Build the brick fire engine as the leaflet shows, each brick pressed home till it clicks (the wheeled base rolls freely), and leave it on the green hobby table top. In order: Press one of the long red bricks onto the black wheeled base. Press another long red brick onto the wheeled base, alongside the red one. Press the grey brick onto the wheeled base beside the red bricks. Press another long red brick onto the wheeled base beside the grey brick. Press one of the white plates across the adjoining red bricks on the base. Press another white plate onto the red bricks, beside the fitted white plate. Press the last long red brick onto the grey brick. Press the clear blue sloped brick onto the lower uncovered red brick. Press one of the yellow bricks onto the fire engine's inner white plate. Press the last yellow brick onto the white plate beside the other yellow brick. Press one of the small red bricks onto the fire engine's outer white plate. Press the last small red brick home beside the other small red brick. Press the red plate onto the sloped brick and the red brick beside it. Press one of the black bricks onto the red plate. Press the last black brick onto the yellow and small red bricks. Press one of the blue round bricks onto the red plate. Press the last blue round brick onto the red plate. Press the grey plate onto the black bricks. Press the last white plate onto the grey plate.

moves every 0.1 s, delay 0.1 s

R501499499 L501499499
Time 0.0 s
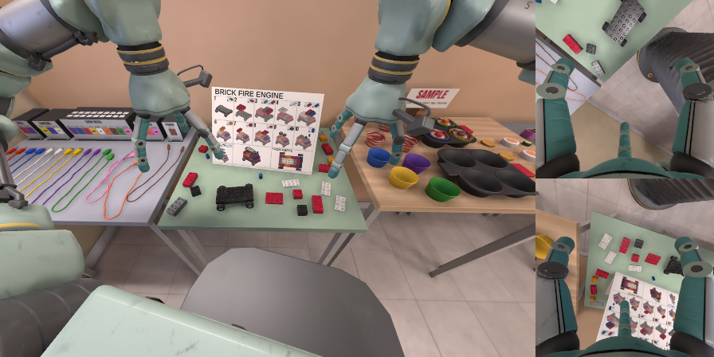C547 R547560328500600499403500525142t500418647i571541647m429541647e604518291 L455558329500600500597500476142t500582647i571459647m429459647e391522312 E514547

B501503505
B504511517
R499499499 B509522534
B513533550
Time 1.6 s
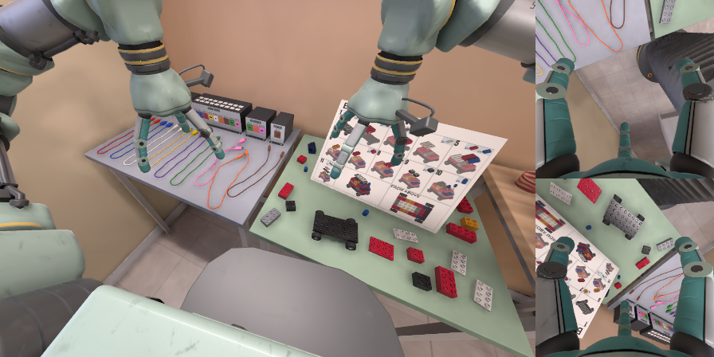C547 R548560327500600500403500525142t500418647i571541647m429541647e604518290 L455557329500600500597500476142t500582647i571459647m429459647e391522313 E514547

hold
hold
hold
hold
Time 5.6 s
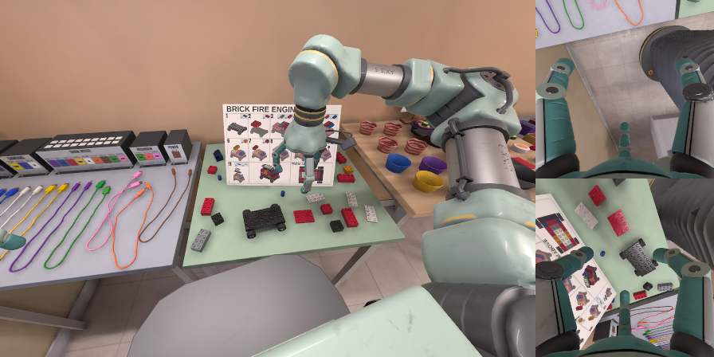C545 R526583336500600500424500434089t500446647i545526647m455526647e598536329 L392558269500600501589500546142t500582647i571459647m429459647e359530215 E482545

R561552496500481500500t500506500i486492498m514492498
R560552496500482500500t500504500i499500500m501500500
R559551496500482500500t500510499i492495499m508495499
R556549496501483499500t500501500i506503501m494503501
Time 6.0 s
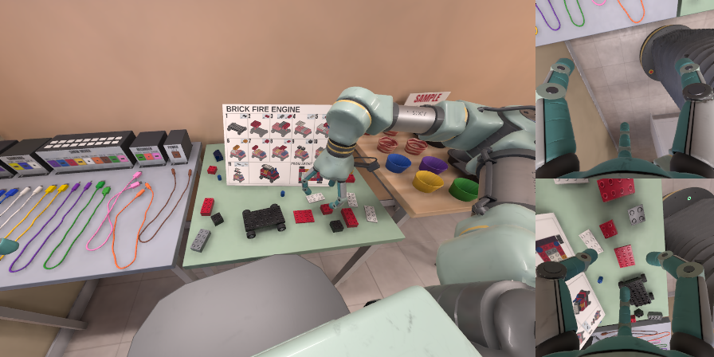C545 R546602335500600499441499419074t500451647i537522646m463522646e616546315 L392558268500600500589500546142t500582647i571459647m429459647e359530214 E482545

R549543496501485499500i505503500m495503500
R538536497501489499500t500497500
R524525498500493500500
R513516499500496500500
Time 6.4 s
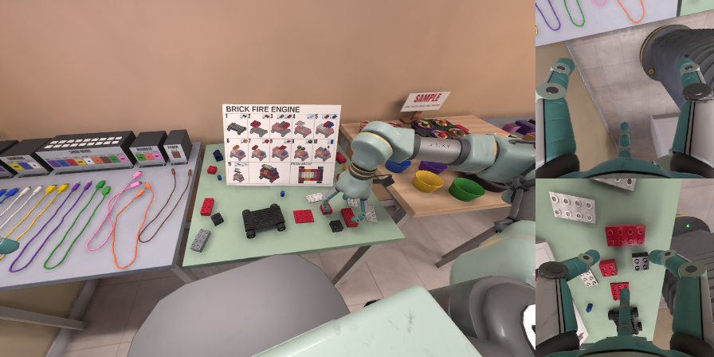C545 R562616334500600500455500411080t500452647i541524647m459524647e626552304 L392558268500600500589500546142t500582647i571459647m429459647e359530215 E482545

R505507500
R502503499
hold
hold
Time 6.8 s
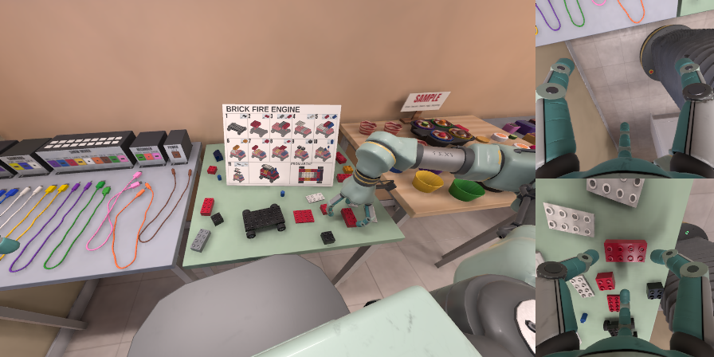C545 R564620334500600500457500410082t500451646i542525646m458525646e627552303 L392558268500600500589500546142t500582647i571459647m429459647e359530215 E482545

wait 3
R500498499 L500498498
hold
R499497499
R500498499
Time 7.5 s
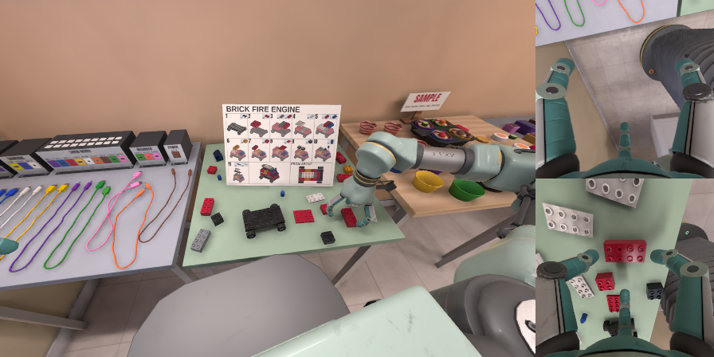C545 R564620334500600500457500410082t500451646i542525646m458525646e627552303 L392558268500600500589500546142t500582647i571459647m429459647e359530214 E482545

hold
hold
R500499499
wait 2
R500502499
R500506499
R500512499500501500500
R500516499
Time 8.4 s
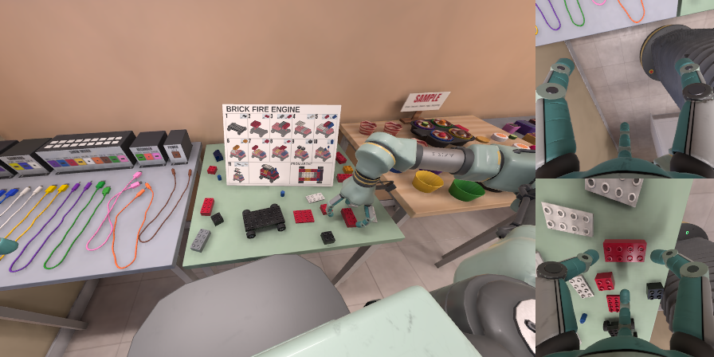C545 R564621334500600500457500410082t500451646i542525646m458525646e626553303 L392558268500600500589500546142t500582647i571459647m429459647e359530214 E482545

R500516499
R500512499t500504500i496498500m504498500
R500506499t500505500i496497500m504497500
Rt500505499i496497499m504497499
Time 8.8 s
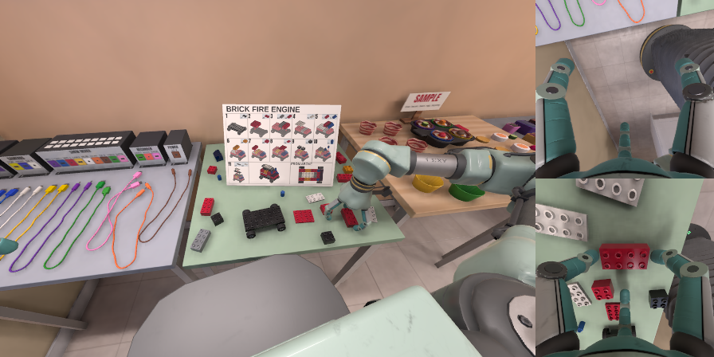C545 R564626334500600500456500410078t500453646i540524646m460524646e626554304 L392558268500600500589500546142t500582647i571459647m429459647e359530214 E482545

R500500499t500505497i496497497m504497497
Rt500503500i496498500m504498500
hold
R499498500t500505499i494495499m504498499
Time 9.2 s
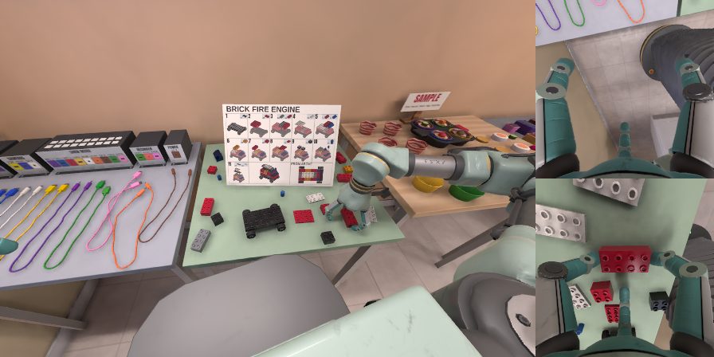C545 R564627333500600500456500410070t500456646i538523646m464521645e626554304 L392558268500600500589500546142t500582647i571459647m429459647e359530214 E482545

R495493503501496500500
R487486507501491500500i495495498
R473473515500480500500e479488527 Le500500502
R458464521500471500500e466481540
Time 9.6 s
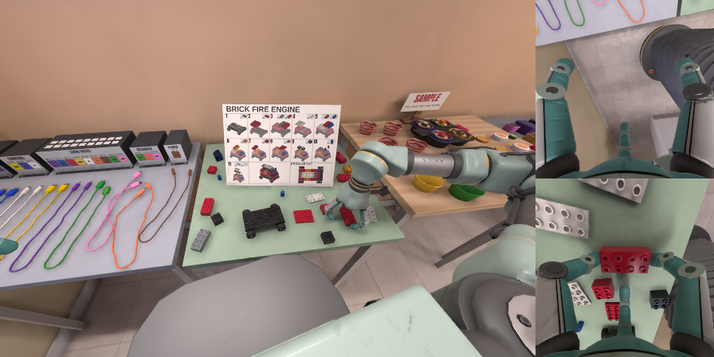C545 R561624335500600500462500408066t500457645i536523645m468518644e623553307 L392558268500600500589500546142t500582647i571459647m429459647e359530215 E482545

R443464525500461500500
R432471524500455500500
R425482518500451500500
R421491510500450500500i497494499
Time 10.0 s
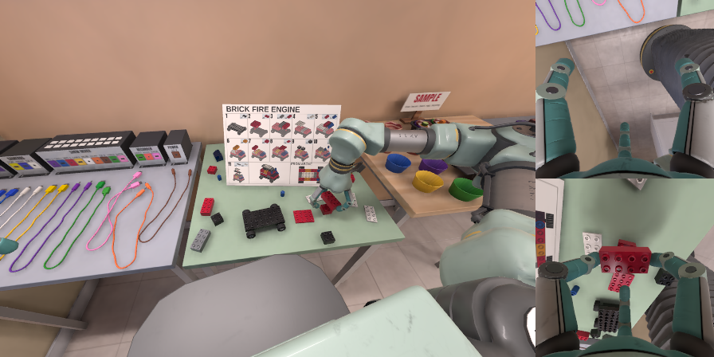C545 R542613343500600500505500400066t500457645i536523645m468518644e606546324 L392558268500600500589500546142t500582647i571459647m429459647e359530215 E482545

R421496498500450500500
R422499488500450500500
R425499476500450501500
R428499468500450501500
